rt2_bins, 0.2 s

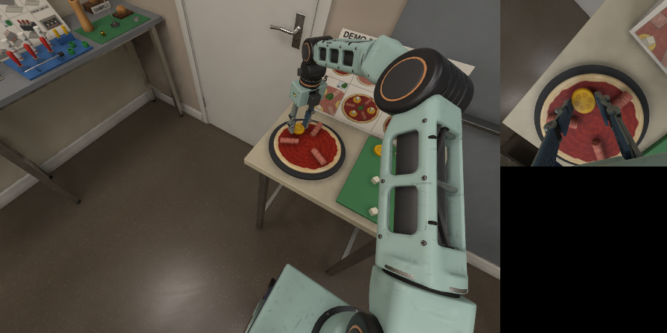R 570 360 57, -1 0 -100, 85 -52 -1, 48. Base. Camera -22 175 673, 46 31 -83, 56 -83 0

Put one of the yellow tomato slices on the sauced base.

0 128 128 121 128 128 128 167 128 128 128
